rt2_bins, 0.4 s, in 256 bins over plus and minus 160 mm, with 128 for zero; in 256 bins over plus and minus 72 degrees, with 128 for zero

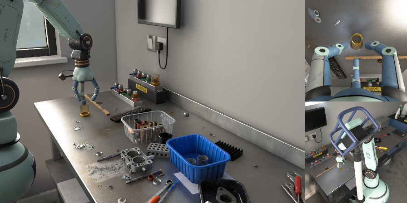R 311 123 77, 1 0 -100, 51 86 1, 50, tips 0 -33 146, 29 16 146, -29 17 146. Base. Camera -55 -1033 488, 49 80 -34, 85 -52 1

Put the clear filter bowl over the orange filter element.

0 122 129 117 128 128 128 165 128 128 128 128 128 128 128 128 128 128 128 128
